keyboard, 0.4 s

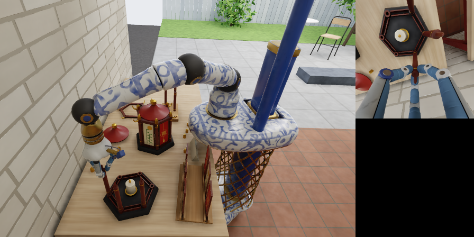R -238 580 459, 0 100 0, -76 0 -64, 10, tips 0 -12 146, 12 7 146, -11 6 146. Base. Camera 765, 3 60 80, 100 -4 0

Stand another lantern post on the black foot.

> f8 x10
